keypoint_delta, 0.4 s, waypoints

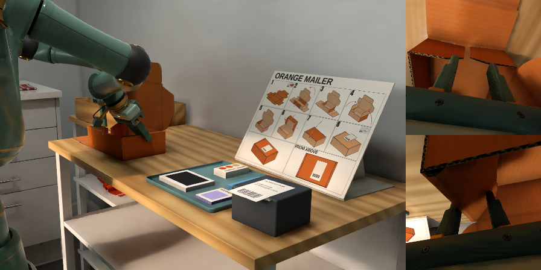R -183 311 1380, 48 81 34, -62 4 78, 38. L -313 297 1542, 4 100 3, 81 -5 59, 45. Base. Camera 375, 0 22 98, 100 0 0

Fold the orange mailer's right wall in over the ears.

R501521500502496497521503474 L499508502504500502496499496 B500500500
